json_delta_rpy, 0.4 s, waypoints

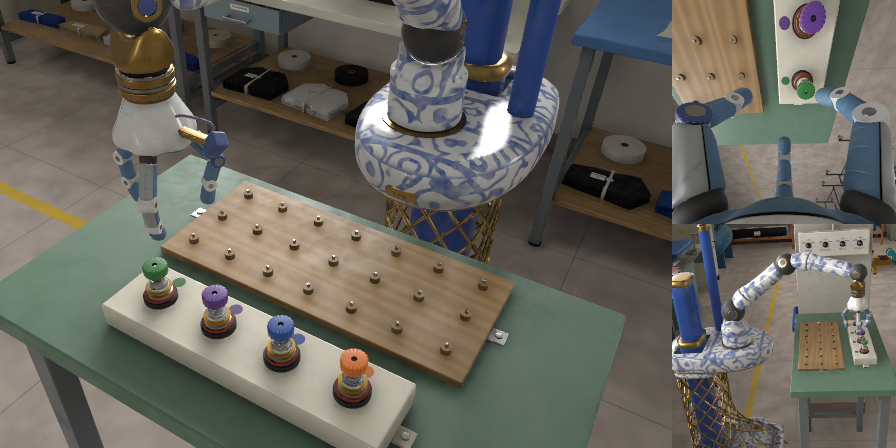R 630 -101 1045, 0 -1 -100, 85 -53 0, 80, tips 0 -48 147, 41 24 146, -41 24 146. Base. Camera 1065 374 1498, -69 -38 -62, -50 87 2

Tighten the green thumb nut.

{"arm": {"position": {"x": -33.8, "y": 0.4, "z": 16.5}, "rotation": {"roll": 0.1, "pitch": 0.6, "yaw": 46.5}, "thumb": {"thumb_x": 0.0, "thumb_y": -0.4, "thumb_z": -0.2}, "index": {"index_x": 0.2, "index_y": -0.2, "index_z": 0.0}, "middle": {"middle_x": -0.3, "middle_y": 0.2, "middle_z": 0.0}}, "base": {"forward": -0.1, "left": 0.0, "turn_left": 0.0}}
